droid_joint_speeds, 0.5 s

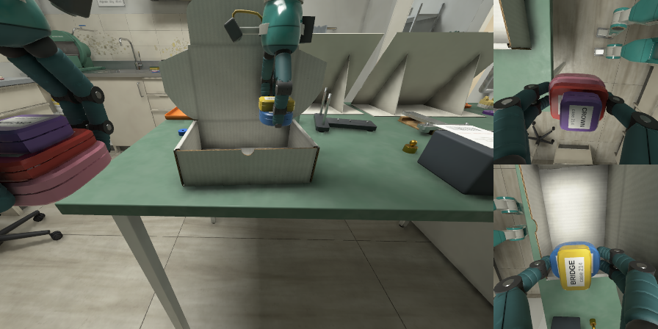R joints 90 33 -61 77 83 -97 59, 526 -50 116, 0 1 -100, 100 3 0, 66, tips 0 -43 146, 12 39 147, -12 40 147. L joints 74 64 -52 131 92 -99 82, 337 175 121, -1 0 -100, -100 0 1, 73, tips 0 47 145, 12 -43 147, -12 -43 147. Torso joints 476. Base. Head 0 32. Camera 198 0 201, 85 0 -52, 0 -100 0

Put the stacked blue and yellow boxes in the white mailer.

[-0.11, -0.06, -0.05, -0.09, -0.10, 0.12, -0.06, 0.60, 0.000, 0.000, 0.000, 0.000, 0.000, 0.000, 0.000, 0.000, 0.000, 0.00, 0.00, 0.00, 0.00, 0.00, 0.00, 0.00, 0.54, 0.000, 0.000, 0.000, 0.000, 0.000, 0.000, 0.000, 0.000, 0.000, 0.000, 0.000, 0.000, 0.000, 0.00, 0.00]
